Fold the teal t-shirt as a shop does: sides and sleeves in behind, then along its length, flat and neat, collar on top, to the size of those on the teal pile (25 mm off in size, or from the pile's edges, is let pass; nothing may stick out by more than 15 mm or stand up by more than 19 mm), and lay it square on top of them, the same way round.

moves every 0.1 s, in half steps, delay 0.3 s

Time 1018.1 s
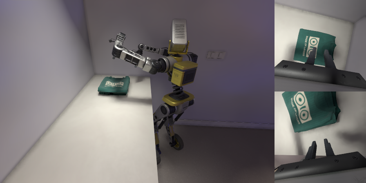C530 R496623590473592472504531595026e581589611 L443595574460592497505505600027e464561505

R491514498 L495518512501498498500
R494512500501502502496 L496516509501500498495
R494508500501502502500 L496512507499500498500
R496504501501500502497 L497506505499500498497
R500502500500500500500 L501502502500500500500
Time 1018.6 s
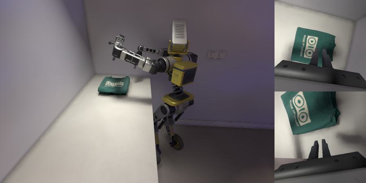C530 R493627589470592474505529596007e580590610 L441601577462592497504505600006e464563508

hold
hold
R492502500501500502500 L491508505
R484504500 L484518509498500501500
R477506498499502504500 L479526512496500501500
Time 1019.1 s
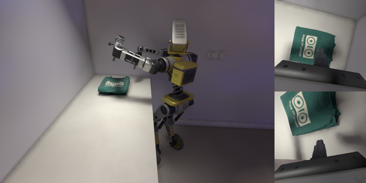C530 R493628589470592474505529596000e580591610 L441602578462593496504505600000e464563509

R473508499499502504500 L475530513497500503500e502504516
R470510498500502506500 L471536516
R468512499500502506500 L468540517497502503500
R466516499502502506500 L468544517497502503500
R465518500502502508500 L468548517497500503500
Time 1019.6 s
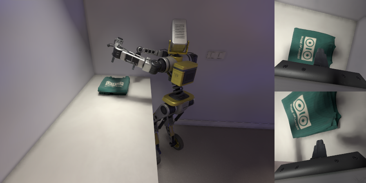C530 R488629589467591474505529595000e577592607 L436607581461592494504508600000e464565513

R466522499500502508500 L468552517495500504500
R466524499500502508500 L468556517495502505500
R469526500500502508500 L471558516497502505500
R470528498501502510500 L473558514497500503500
R473530499501504510500 L477558513495500504500
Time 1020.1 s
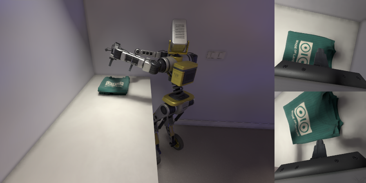C530 R478635589460588475505529596000e572594601 L426622586458590491504512599000e464571520

R475532501500504508500 L480558512495502504500e508522529
R479532500500502508500 L484556509495502505500
R483532499500502508500 L485554506497500505500
R487532499500502506500 L489552505497500503500
R489530499500502506500 L493546504497500503500
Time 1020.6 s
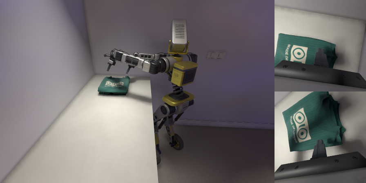C530 R471643589452585476504529595000e569599597 L420638589455588487505517598000e466578528

R492528500500502506500 L496540501497500503500
R494524502502502506500 L496536501
R496520501501502504500 L498530501499502502500
R498516499 L500524500
R498510501501500502500 L500514500498500501500
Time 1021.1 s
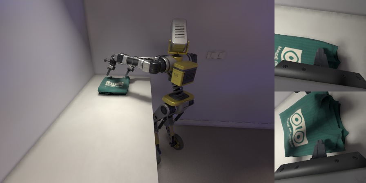C530 R468651589447582477504529595000e569604595 L418650590453587484504520598000e468585533

hold
hold
hold
hold
R502504499 L500504500
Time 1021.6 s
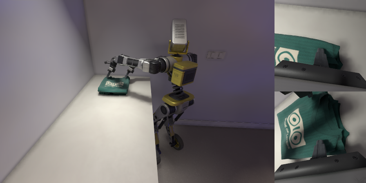C530 R468653589446581478504529596000e569606595 L418653590452586483504521598000e468587534

R502510499 L500508500
R502512499 L500512500
R500510500 L500512500
R500510500 L500512500
R500512500 L501512502
R500512500 L501512502
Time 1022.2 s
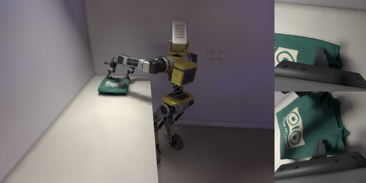C530 R468655588446581478504529596000e570607595 L418655590453586483504521598000e469588534

R499512498 L500512500
R499512498 L499510498
R500512500 L500510500
R501510502 L500510500
R500508500 L500508500
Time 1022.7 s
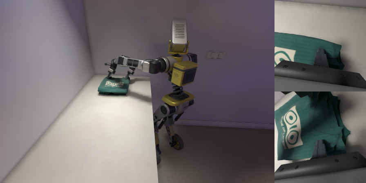C530 R468658588446581478504529596000e569608594 L418658590453586483504521598000e469590535

L500506500
hold
hold
hold
hold
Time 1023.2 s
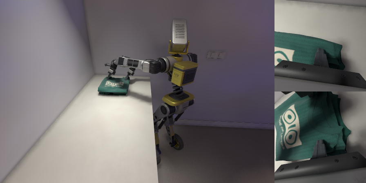C530 R468659588446581478504529596000e569609594 L418659590452586484504521598000e469591535

R501504502 L500504500
R501504504 L501502502
R502504506 L501502504
R502504508 L502502506
R503504510 L502502508
R503504512 L503502510
R503504512 L505502509
R505504511 L504502507
R505504511e500494508 L502502506
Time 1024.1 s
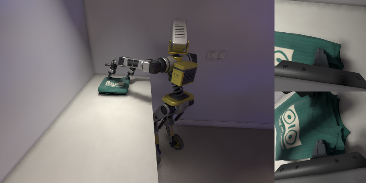C530 R468659589446581477504529596000e570609594 L418659591452586483504521598000e470591537

R503504512 L502502506
R503504512 L502502506
L502502506
hold
R502504506
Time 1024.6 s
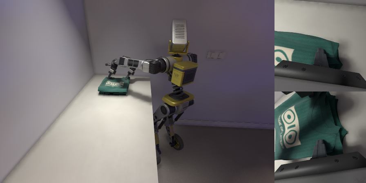C530 R469659591446581477504529595000e570608595 L419660593452586483504521598000e471592538

hold
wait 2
R501498504 L498494501
R501492504 L500488500
R502482506 L500480500
R501474502 L500474500e497480497
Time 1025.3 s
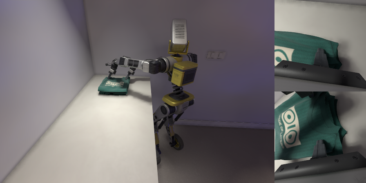C530 R469659591446581477504529595000e570608595 L419659593452586483504521598000e471592538

R500468500 L498468501e496474495
R499464498 L499464498502500499500
R504464499499500496500 L500462492503500495500
R510466499498498494500 L498462484504498491500
R512468497498498494500 L496464478505498488500
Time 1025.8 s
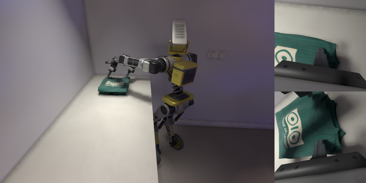C530 R469651592446581478504529596000e571605597 L419651593453587484505520598000e470587537

R512470499500498492500 L496468472505500488500
R514472498500498492500 L497472468505500488500
R516472498500498494500 L496474464505498488500
R516474500500498494500 L493478460505498488500
R516476498500498492500 L494480456505498488500
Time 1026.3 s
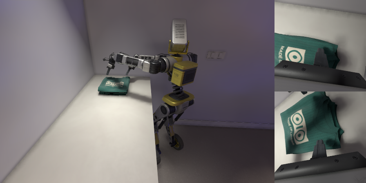C530 R472643591452584476505530595000e571600599 L418643587461591488506516599000e465581527

R518478497500498492500 L493484452505498488500
R520480498500498494500 L494488450506500490500
R520482498498498494500 L494490448506500490500
R520482498498498494500 L493492444504498491500
R520482498500498494500 L492494442504498491500e493494446
